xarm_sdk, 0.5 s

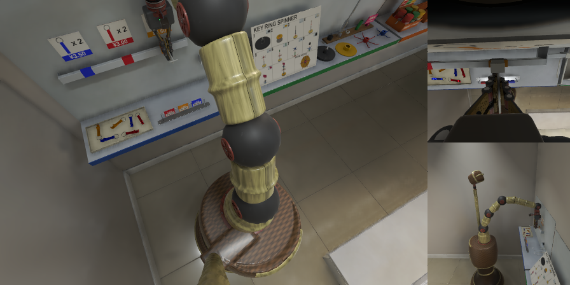R 684 -115 285, -1 0 -100, -19 -98 0, 3. Base. Camera 28 152 825, 36 -28 -89, -61 -79 0
arm.set_servo_cartesian([683.5, -115.3, 285.2, -179.9, 0.5, -11.2])
arm.set_gripper_position(21)
base.move(0.0, 0.0, 0.0)

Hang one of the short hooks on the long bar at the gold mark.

arm.set_servo_cartesian([682.4, -115.6, 278.2, -180.0, 0.7, -11.0])
arm.set_gripper_position(3)
